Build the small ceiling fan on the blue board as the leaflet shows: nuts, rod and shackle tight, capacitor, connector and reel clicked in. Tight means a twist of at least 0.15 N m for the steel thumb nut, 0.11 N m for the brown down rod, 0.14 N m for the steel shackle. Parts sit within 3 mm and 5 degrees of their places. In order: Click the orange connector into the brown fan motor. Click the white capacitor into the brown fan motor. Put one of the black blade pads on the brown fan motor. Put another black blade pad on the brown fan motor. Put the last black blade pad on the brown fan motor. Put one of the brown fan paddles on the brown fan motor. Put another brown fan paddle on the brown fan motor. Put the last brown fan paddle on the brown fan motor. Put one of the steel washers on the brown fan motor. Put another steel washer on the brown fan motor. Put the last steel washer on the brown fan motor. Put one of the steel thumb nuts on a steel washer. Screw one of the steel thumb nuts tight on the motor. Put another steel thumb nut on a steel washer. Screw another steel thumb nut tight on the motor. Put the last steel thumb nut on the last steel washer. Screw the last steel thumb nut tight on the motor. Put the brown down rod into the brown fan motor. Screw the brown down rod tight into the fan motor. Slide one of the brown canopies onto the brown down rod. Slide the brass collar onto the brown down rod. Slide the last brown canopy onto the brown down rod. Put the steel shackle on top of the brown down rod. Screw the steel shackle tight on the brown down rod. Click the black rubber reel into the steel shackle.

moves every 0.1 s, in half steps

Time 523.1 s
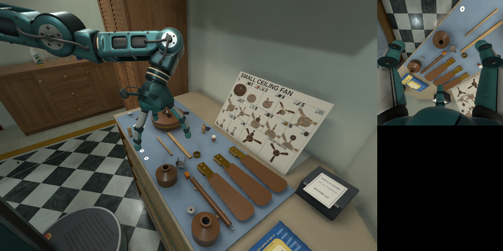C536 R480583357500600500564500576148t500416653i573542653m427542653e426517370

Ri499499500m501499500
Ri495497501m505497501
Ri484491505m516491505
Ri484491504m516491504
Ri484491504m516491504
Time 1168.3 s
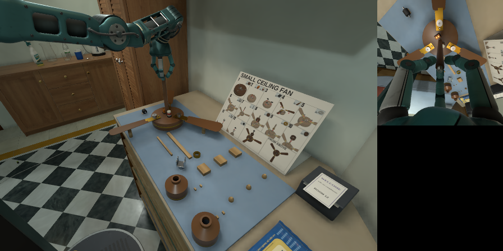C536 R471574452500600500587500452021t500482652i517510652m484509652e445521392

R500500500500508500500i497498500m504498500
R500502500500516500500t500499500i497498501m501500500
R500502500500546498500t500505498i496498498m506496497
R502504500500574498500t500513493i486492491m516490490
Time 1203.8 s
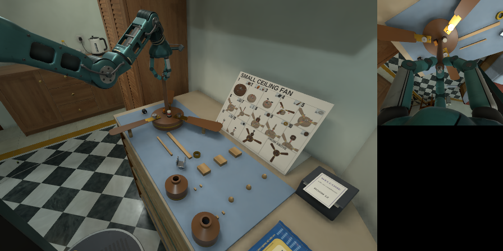C536 R472575451500600500468500405015t500484652i513508651m486508652e432546385

R500498500500482500500t500499500i501501500m499501500
R500498500500454500500t500499499i501501499m499501499
R500500500500426500500t500498499i502501499m498501499
R500500500500410500500t500497500
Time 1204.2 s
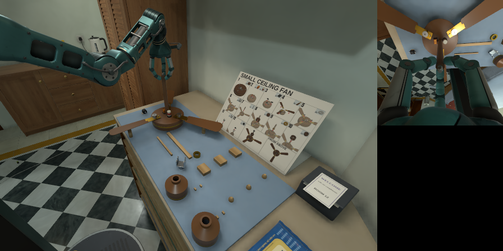C536 R471575451500600500507500400020t500482651i515509651m484509651e435544385

R502500500500408500500
R502500500500408500500i501501501m499501501
R500500500500408500500t500498501i502501501m498501501
R500498500500414500500i503501501m498501501
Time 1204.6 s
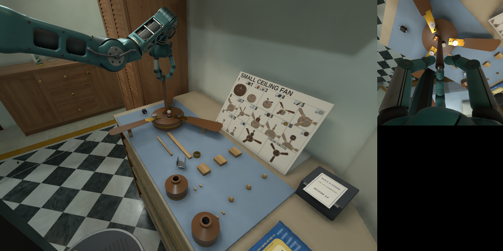C536 R472575451501600500568500427024t500479652i517510651m482510652e442534388

R500498500500420500500i502501501
R500500500500442502500t500499500i502501501
hold
hold
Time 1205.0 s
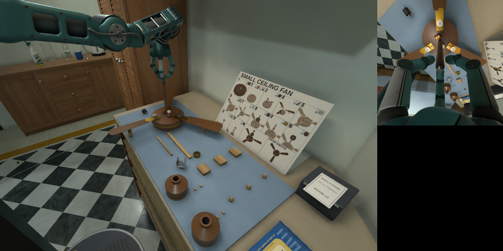C536 R471575451500600500588500453027t500478652i519511652m482511652e445520392

hold
Rt500501500i499500500
R500500500500504500500t500505500i496498500m503498500
R500500500500506500500
R500500500500506500500t500505500i496498500m504498500
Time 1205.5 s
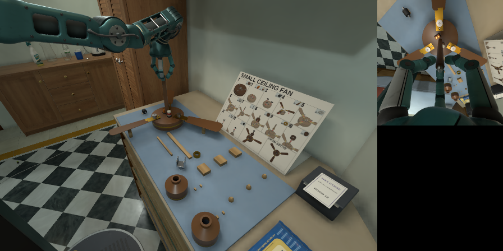C536 R471575451500600500587500451021t500482652i516510652m483510652e445521392

R500500500500508500500t500504500i496497500m504498500
R500502500500516500500t500501500m504498500
R502502500500546500500t500508496i490494494m510494495
R502502500500574500500t500516491i480488486m520489487
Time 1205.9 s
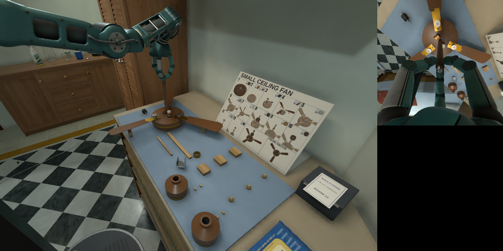C536 R472575452500600500577500437015t500484652i513508652m486508653e444527390

R500502500500588500500t500519489i477487484m523487483
R500500500500592500500t500518490i479488486m522487485
R500500500500592500500t500519490i478487485m523487484
R500500500500590498500t500519489i477487484m524486483
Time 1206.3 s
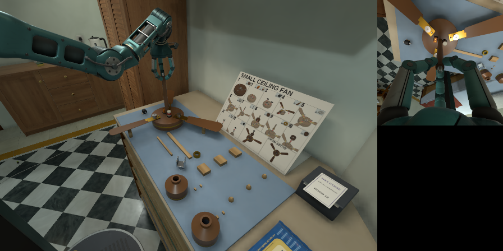C536 R472575451500600500522500402013t500485651i512507651m487508651e438541386

R498500500500590498500i477486483
R498500500500584500500
R500500500500554500500
R500500500500520500500t500520489m524485482
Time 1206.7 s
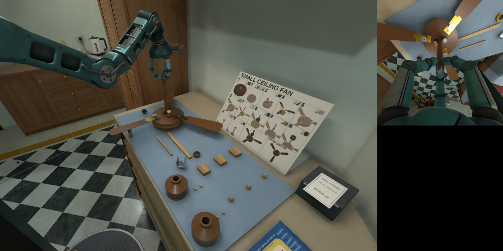C536 R472575451500600500467500406012t500485651i512507651m487508651e433546385

hold
hold
R500498500500498500500t500515492i482489488m519488487
R500498500500496500500t500505498i493496497m507496497
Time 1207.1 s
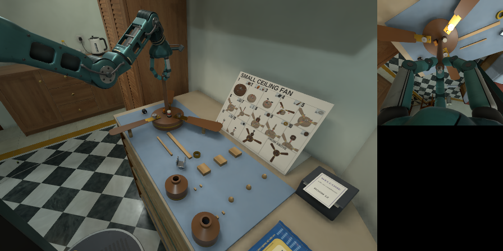C536 R472575451500600500466500406013t500485651i512507651m487508652e432546386

R500498500500492500500t500499500i501500500m499500500
R500498500500482500500t500499500
R500498500500454500500t500498499i501501499m499501499
R500500500500424500500t500498499i501501499m499501499
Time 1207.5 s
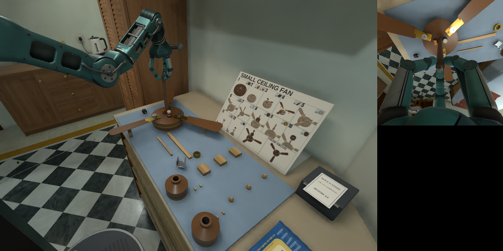C536 R472575451500600500490500400018t500483651i515508652m485509652e434545385

R500500500500410500500t500497500i502501500m497502500
R500500500500408500500i503501500
R500500500500408500500
R502500500500410500500t500498500i502501500
